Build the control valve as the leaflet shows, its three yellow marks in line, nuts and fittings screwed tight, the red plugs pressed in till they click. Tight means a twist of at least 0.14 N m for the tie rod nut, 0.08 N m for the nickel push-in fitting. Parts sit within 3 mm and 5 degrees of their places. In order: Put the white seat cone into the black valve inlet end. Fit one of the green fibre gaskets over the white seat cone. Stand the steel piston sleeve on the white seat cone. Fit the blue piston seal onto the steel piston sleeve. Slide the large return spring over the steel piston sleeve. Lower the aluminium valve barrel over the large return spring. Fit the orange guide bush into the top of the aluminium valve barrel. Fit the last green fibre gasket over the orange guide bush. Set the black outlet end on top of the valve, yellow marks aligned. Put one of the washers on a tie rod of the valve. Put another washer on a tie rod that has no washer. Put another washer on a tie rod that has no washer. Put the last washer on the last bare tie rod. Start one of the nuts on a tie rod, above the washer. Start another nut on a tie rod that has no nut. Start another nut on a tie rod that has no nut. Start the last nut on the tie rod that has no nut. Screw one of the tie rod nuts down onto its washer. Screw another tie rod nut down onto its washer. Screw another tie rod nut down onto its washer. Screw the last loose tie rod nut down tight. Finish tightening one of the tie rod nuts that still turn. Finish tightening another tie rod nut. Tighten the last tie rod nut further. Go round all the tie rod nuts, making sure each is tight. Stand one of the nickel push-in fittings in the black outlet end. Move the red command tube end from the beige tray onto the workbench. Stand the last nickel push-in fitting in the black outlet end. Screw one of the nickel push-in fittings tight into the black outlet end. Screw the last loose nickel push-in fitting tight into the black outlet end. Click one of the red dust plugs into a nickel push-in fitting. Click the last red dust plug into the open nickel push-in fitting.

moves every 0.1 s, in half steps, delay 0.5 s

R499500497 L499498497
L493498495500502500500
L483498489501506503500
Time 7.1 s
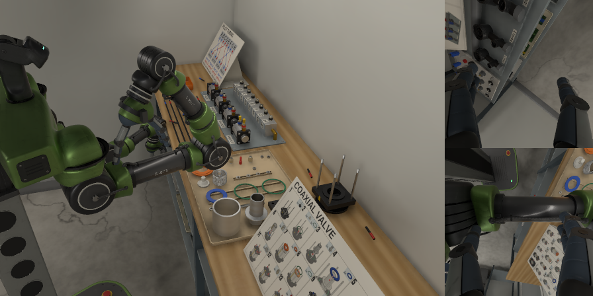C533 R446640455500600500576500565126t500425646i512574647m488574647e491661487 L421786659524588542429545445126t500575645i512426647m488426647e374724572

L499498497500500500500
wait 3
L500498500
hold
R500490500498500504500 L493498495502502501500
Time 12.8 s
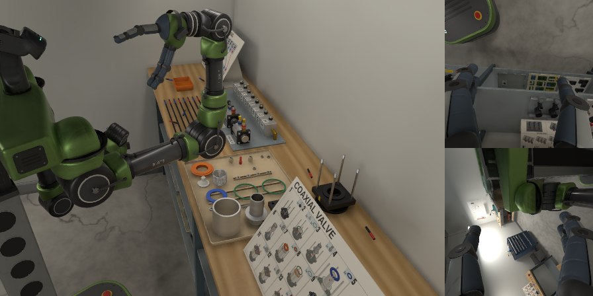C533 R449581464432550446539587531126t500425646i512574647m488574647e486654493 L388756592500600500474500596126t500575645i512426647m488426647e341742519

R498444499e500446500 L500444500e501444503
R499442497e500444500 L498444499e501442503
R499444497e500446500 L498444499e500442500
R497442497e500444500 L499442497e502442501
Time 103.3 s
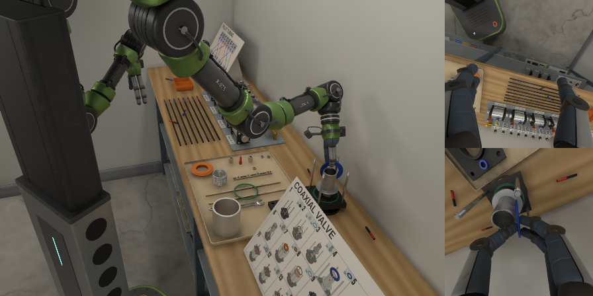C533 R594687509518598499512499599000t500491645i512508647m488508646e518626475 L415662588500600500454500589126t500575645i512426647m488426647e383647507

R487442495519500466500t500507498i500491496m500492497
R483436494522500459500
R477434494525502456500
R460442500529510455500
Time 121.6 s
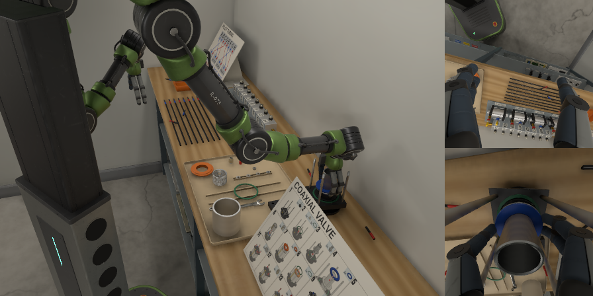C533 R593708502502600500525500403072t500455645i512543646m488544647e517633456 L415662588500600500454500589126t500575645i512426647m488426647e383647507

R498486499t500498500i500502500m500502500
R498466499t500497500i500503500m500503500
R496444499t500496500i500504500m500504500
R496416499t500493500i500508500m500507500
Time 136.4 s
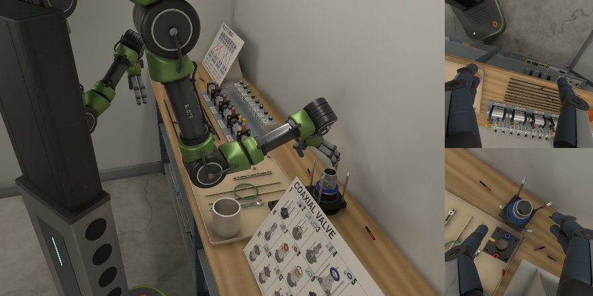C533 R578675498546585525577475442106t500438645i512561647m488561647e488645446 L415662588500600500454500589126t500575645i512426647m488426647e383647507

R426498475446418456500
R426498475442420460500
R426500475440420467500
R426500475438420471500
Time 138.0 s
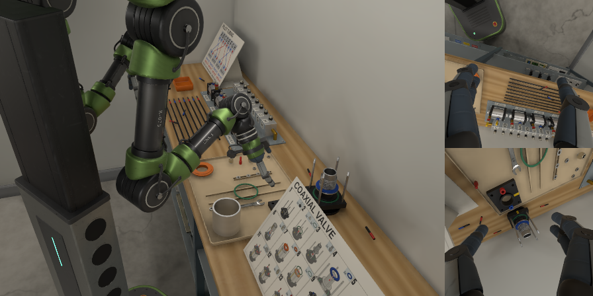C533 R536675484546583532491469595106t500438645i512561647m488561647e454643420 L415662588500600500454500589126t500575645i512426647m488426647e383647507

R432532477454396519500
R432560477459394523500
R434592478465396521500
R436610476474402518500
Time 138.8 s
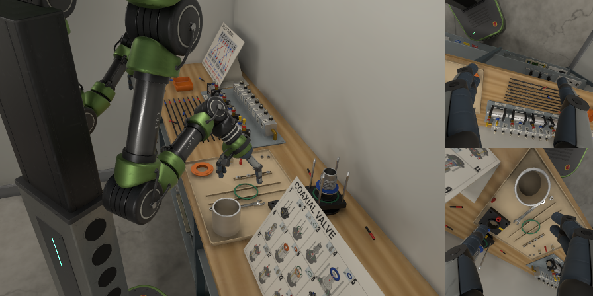C533 R513680477509599508406506534106t500438645i512561647m488561647e451638404 L415662588500600500454500589126t500575645i512426647m488426647e383647507

hold
hold
hold
hold
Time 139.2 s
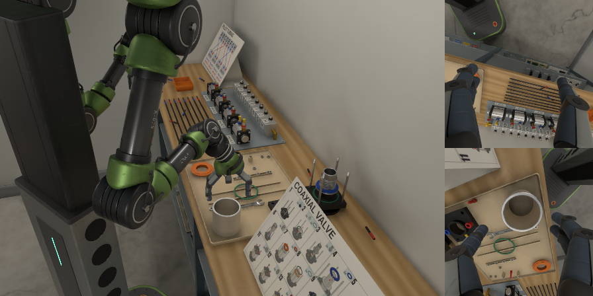C533 R505696474501600500400501492106t500438645i512561647m488561647e449633396 L414662588500600500454500589126t500575645i512426647m488426647e383647507

hold
hold
R501500498
hold
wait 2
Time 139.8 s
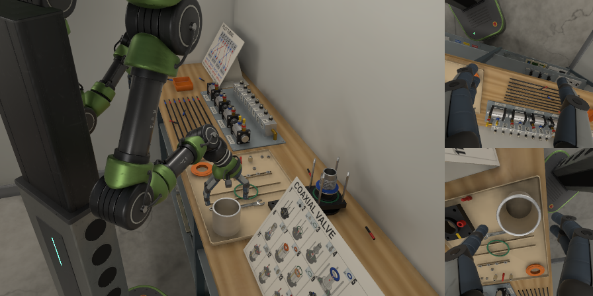C533 R504698473501600500401500486106t500438645i512561647m488561647e448632394 L414662588500600500454500589126t500575645i512426647m488426647e383647507

R501508498
R501516498501496503500
R501532496
R501546496501494503500
R501556498
R499560497500496500500
R498556499
R499546497
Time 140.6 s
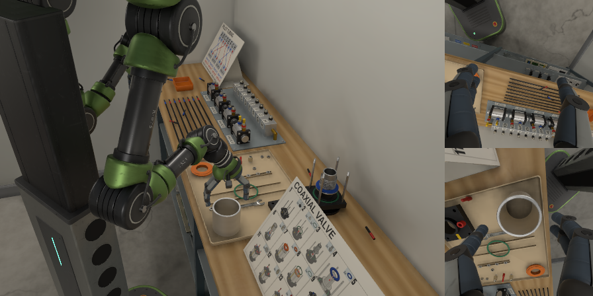C533 R504699473500600500401500486106t500438645i512561647m488561647e447632395 L414662588500600500454500589126t500575645i512426647m488426647e383647507

R500534500
R500522500
hold
hold
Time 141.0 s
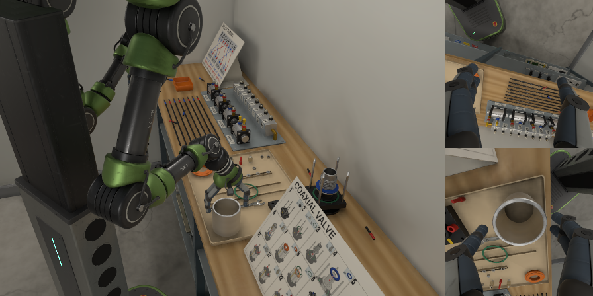C533 R505707473499600500401499483106t500438645i512561647m488561647e446633396 L414662588500600500454500589126t500575645i512426647m488426647e383647507

hold
hold
hold
hold
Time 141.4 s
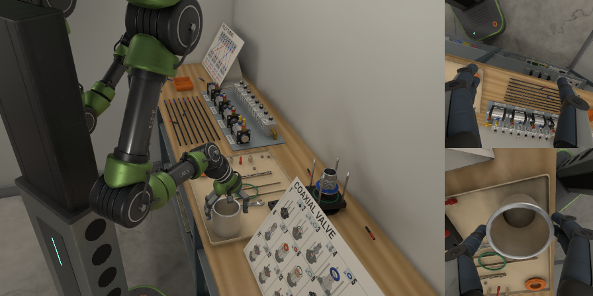C533 R505713473499600500402499483106t500438645i512561647m488561647e447634397 L415662588500600500454500589126t500575645i512426647m488426647e383647507

hold
Rt500505500i500496500m500496500
hold
Rt500505500i500496500
Rt500505500i500495500m500496500
Rt500505500m500496500
Rt500505500i500495500m500496500
Rt500505500i500495500m500496500
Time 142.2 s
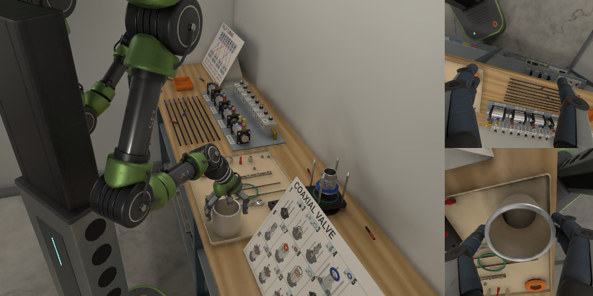C533 R505714473499600500402499483105t500439645i512561647m488560647e447634398 L414662588500600500454500589126t500575645i512426647m488426647e383647507

Rt500505500i500495500m500496500
Rt500501500i500499500m500496500
Rt500507500i500495500m500496500
Rt500519499i500486500m500487500
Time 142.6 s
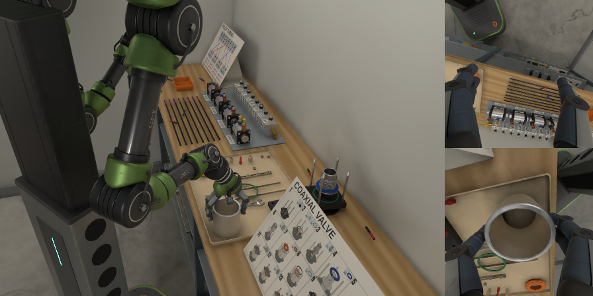C533 R505714473499600500402499483091t500446645i512554647m488555647e447634398 L414662588500600500454500589126t500575645i512426647m488426647e383647507

Rt500532496i500476499m500477499
R501488498500502500500t500534495i500474499m500474499
R503470499500504500500t500534494i500471498m500472498
R508436501501512498500
R515396506503526497500
R523360508507540494500
R531338509512552490500
R534330511518560485500
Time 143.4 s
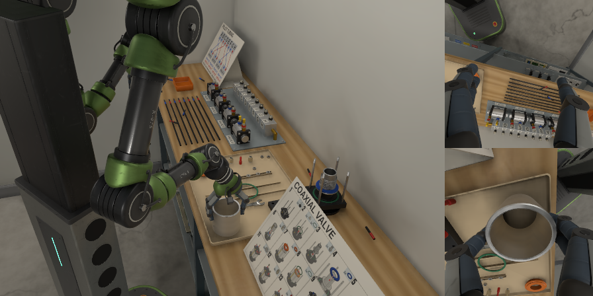C533 R505713473499600500401499483084t500451645i512552646m488552647e447634398 L415662588500600500454500589126t500575645i512426647m488426647e383647507

R536328511523566483500
R541342511528570483500
R545368512533576480500
R550404514537584482500
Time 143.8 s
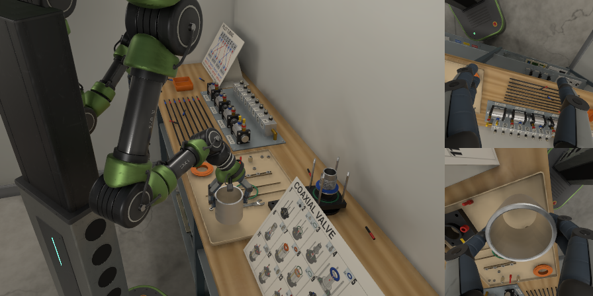C533 R507701474501600501400501493084t500451645i512552646m488552647e447633397 L415662588500600500454500589126t500575645i512426647m488426647e383647507

R554444516543592482500
R554472516544590484500
R548488514543578486500
R541496511540564489500
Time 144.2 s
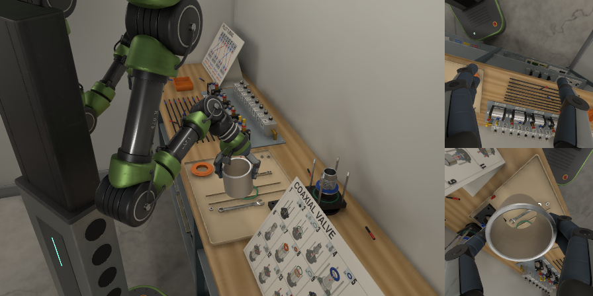C533 R514673476512598512405508531083t500451645i512552646m488552647e449635400 L415662588500600500454500589126t500575645i512426647m488426647e383647507

R533498508538552490500
R535498509541556492500
R544498514548566496500
R553498518557578502500
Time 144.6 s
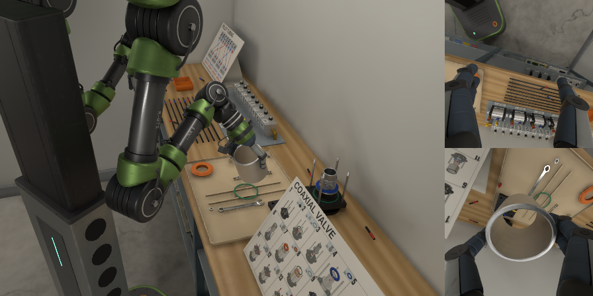C533 R522664479530593524431504572083t500451645i512552646m488552647e451639407 L415662588500600500454500589126t500575645i512426647m488426647e383647507

R560500518564582506500
R563498519567584510500
R563500519569582515500
R565498520570580517500
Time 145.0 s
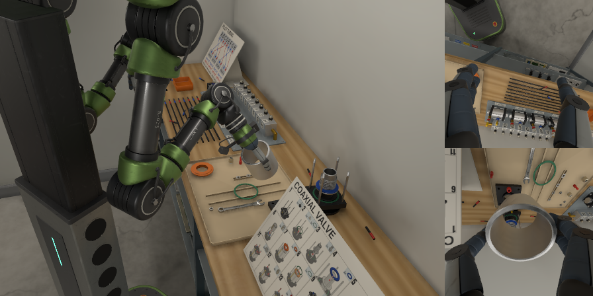C533 R528664481543585532456489589083t500451645i512552646m488552647e451640410 L415662588500600500454500589126t500575645i512426647m488426647e383647507

R564498517571578522500
R566496518572576524500
R564496517571574526500
R565496520570574530500
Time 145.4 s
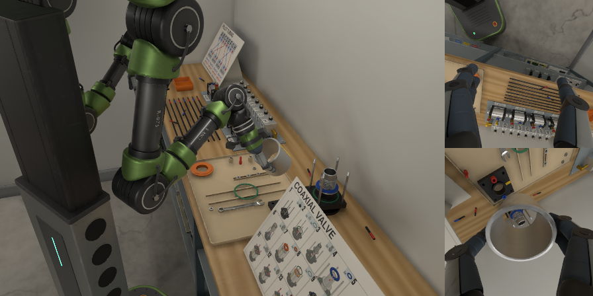C533 R538664484555575537497457590083t500451645i512552646m488552647e452642418 L415662588500600500454500589126t500575645i512426647m488426647e383647507

R565496520570572535500
R565496520566572539500
R565494520562572546500
R567494521557574553500
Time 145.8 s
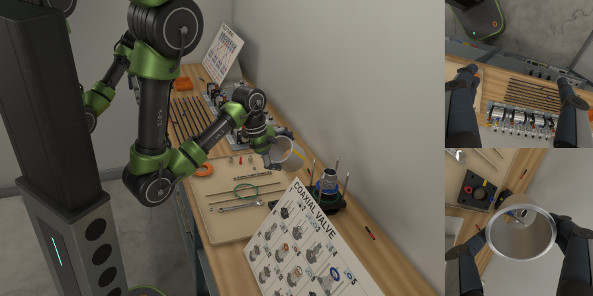C533 R549664488563567539537430561083t500451645i512552646m488552647e455645427 L415662588500600500454500589126t500575645i512426647m488426647e383647507

R566494522554576556500
R566494522551578557500
R564494522549580557500
R561494520539576555500
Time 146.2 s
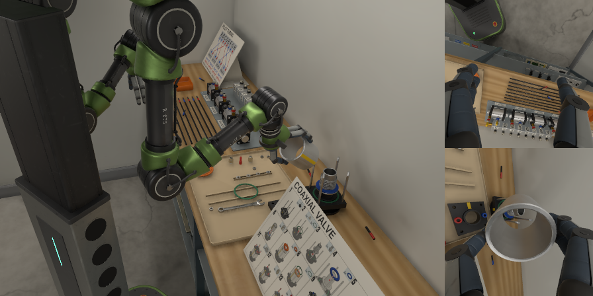C533 R559664491566565538566426513083t500451645i512552647m488552647e461646434 L415662588500600500454500589126t500575645i512426647m488426647e383647507

R551494517527566555500
R542494513511556555500
R536494513503550556500
R536494513500548553500
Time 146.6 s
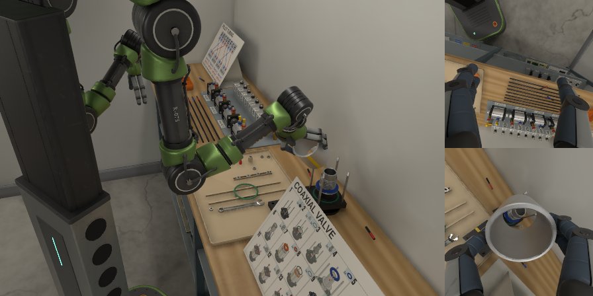C533 R570664495560574532580451464083t500451645i512552647m488552647e474647441 L415662588500600500454500589126t500575645i512426647m488426647e383647507

R536498513496550550500
R534500512496550545500
R534502512493552542500
R538506514491558541500
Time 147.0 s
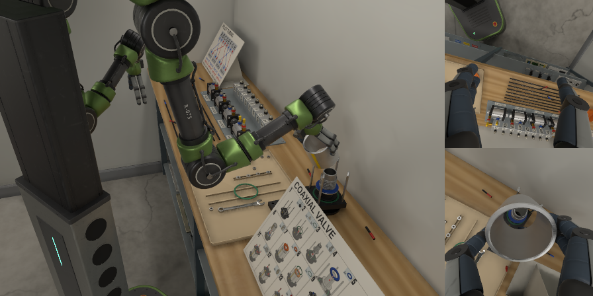C533 R578664498546586523571481432083t500451645i512552647m488552647e487645445 L415662588500600500454500589126t500575645i512426647m488426647e383647507

R547512517488572543500
R549516518490574539500
R541514515491566529500
R528508510496548518500
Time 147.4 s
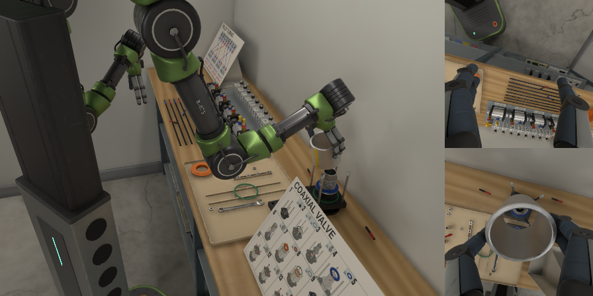C533 R583665499525596512553497415083t500451645i512552647m488552647e501641450 L415662588500600500454500589126t500575645i512426647m488426647e383647507

hold
hold
hold
hold
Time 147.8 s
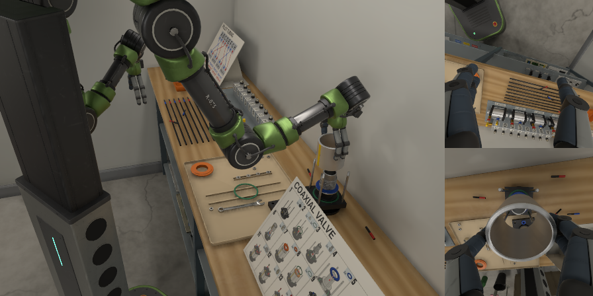C533 R590668502505600501520500402083t500451645i512552647m488552647e512636454 L415662588500600500454500589126t500575645i512426647m488426647e383647507

hold
hold
hold
hold
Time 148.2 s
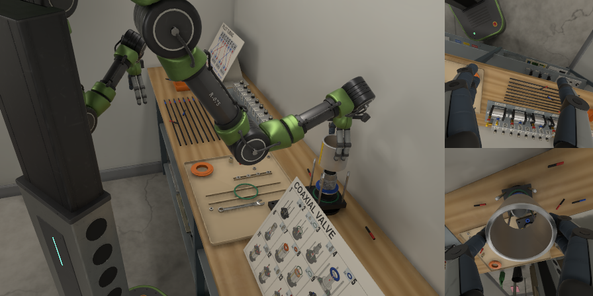C533 R593669503499600499505499400083t500451645i512552647m488552647e515634456 L415662588500600500454500589126t500575645i512426647m488426647e383647507

R494494498
hold
hold
hold
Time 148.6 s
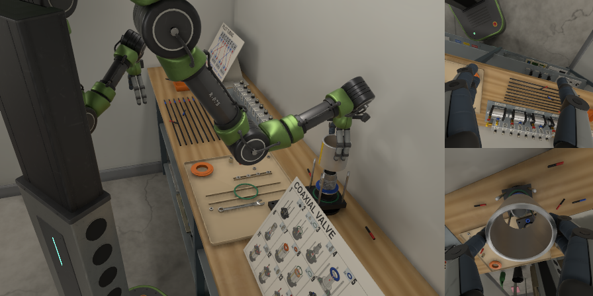C533 R593669503500600499504500400083t500451645i512552647m488552647e515634456 L415662588500600500454500589126t500575645i512426647m488426647e383647507

hold
R497506501498500499500
R496518500
R495544502497502497500
R495564502
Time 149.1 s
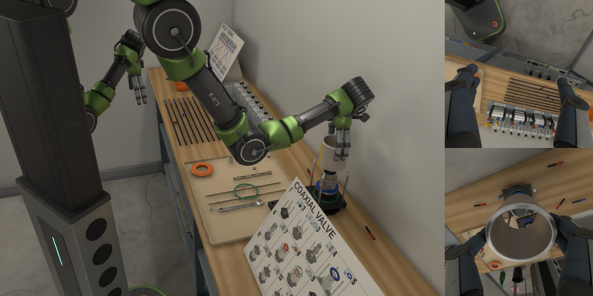C533 R593669503500600499504500400083t500451645i512552647m488552647e515634456 L415662588500600500454500589126t500575645i512426647m488426647e383647507

R496580500
R496586500
R496578499
R496564499
R496542499
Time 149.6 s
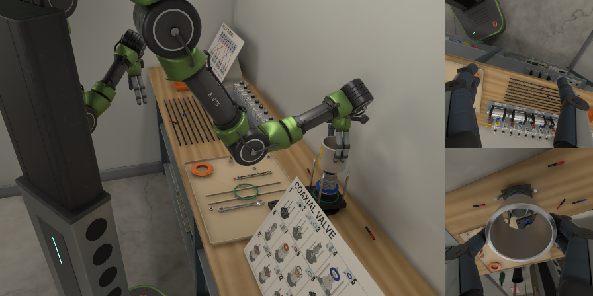C533 R593671503500600499504499400083t500451645i512552647m488552647e514634456 L415662588500600500454500589126t500575645i512426647m488426647e383647507

R496524499
R498510499
hold
hold
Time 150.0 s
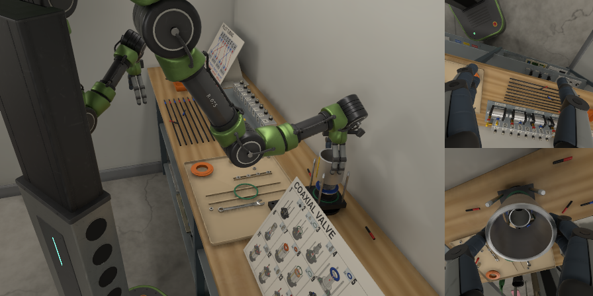C533 R592685503500600498503498400083t500451645i512552647m488552647e512636455 L415662588500600500454500589126t500575645i512426647m488426647e383647507

hold
R496496499
hold
hold
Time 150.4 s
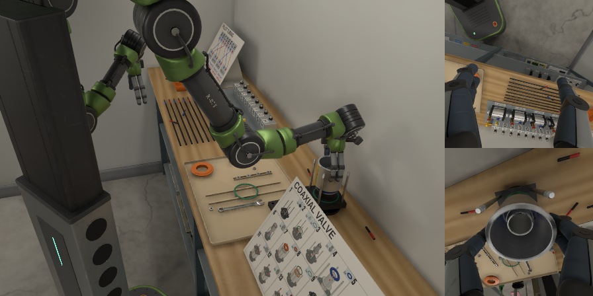C533 R593691503501600498503498400083t500451645i512552647m488552647e512636455 L415662588500600500454500589126t500575645i512426647m488426647e383647507

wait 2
R498496499
hold
R498500499502498501500
R498502499
R498506499
R498512499
R498524499
R498536499
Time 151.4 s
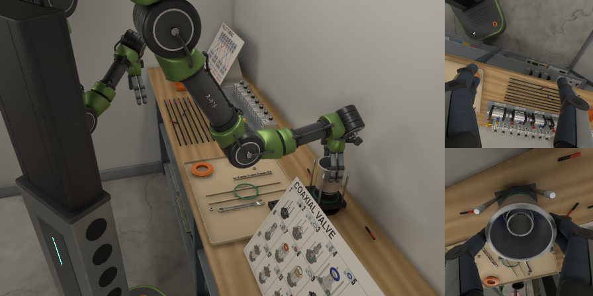C533 R593691503501600498503498400083t500451645i512552647m488552647e512636455 L415662588500600500454500589126t500575645i512426647m488426647e383647507

R496542499
R498540499
R496530499
R498518499
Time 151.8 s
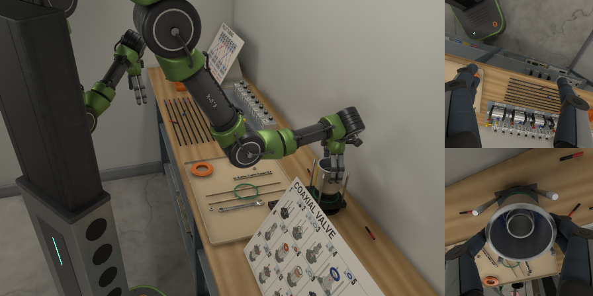C533 R593693503500600499504499400083t500451645i512552647m488552647e512636455 L415662588500600500454500589126t500575645i512426647m488426647e383647507

R496508499
hold
hold
hold
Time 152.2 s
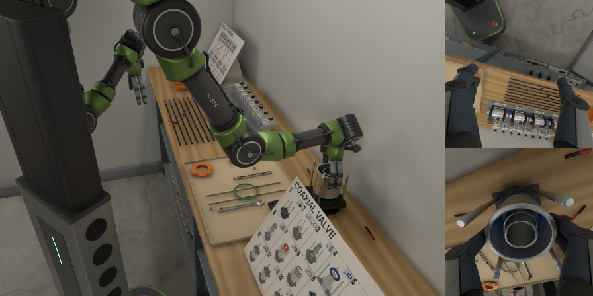C533 R593699503500600499504499400083t500451645i512552647m488552647e512635455 L415662588500600500454500589126t500575645i512426647m488426647e383647507

hold
Rt500517499i500485500m500486500
Rt500501500i500500501m500500501
R498492499t500499500i500501500m500501500
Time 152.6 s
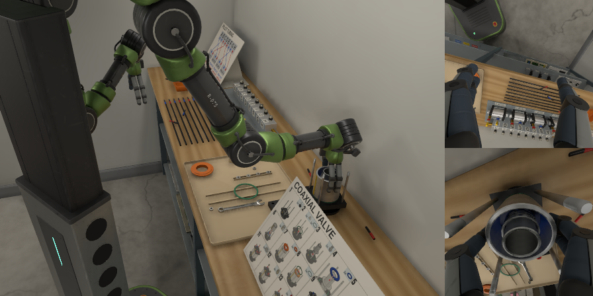C533 R593702503500600499504499400083t500451645i512552647m488552647e513635455 L415662588500600500454500589126t500575645i512426647m488426647e383647507

R498484499t500498500i500502500m500502500
R498464499t500497500i500503500m500503500
R496440499t500490500i500507500m500507500
R496414500t500487500i500510500m500510500
R495394509t500491501i500505500m500506500
R488390532500496500500m500501500
R478398560500490500500
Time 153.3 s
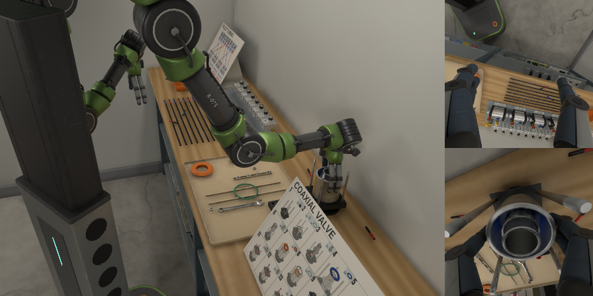C533 R593702503501600499504499400088t500449645i512554647m488554647e513635455 L415662588500600500454500589126t500575645i512426647m488426647e383647507

R458420595499482502500t500501500i500499500
R437444618499474502500
R412466629499468502500
R391480628500464500500
